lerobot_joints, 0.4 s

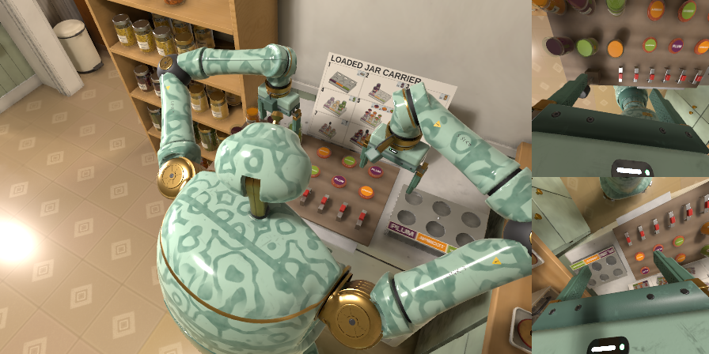R joints 140 35 -95 109 -93 119 -145, 391 -129 313, 0 0 -100, 0 100 0, 110. L joints 128 51 -93 115 157 -123 109, 420 218 248, 0 0 -100, 0 -100 0, 110. Torso joints 270. Base. Camera -145 -249 968, 43 41 -80, 65 -76 -4
{"right_j1.pos": 140.4, "right_j2.pos": 35.1, "right_j3.pos": -94.8, "right_j4.pos": 109.4, "right_j5.pos": -93.3, "right_j6.pos": 118.9, "right_j7.pos": -145.2, "right_grip.pos": 100, "left_j1.pos": 127.9, "left_j2.pos": 50.9, "left_j3.pos": -92.8, "left_j4.pos": 115.5, "left_j5.pos": 156.5, "left_j6.pos": -123.1, "left_j7.pos": 108.8, "left_grip.pos": 100, "t1.pos": 270.4, "forward.pos": 0.0, "left.pos": 0.0, "turn_left.pos": 0.0}

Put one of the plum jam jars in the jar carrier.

{"right_j1.pos": 140.4, "right_j2.pos": 35.1, "right_j3.pos": -94.8, "right_j4.pos": 109.5, "right_j5.pos": -93.3, "right_j6.pos": 118.9, "right_j7.pos": -145.2, "right_grip.pos": 100, "left_j1.pos": 128.0, "left_j2.pos": 51.0, "left_j3.pos": -92.8, "left_j4.pos": 115.5, "left_j5.pos": 156.5, "left_j6.pos": -123.1, "left_j7.pos": 108.8, "left_grip.pos": 100, "t1.pos": 270.4, "forward.pos": -2.2, "left.pos": 26.9, "turn_left.pos": 13.0}
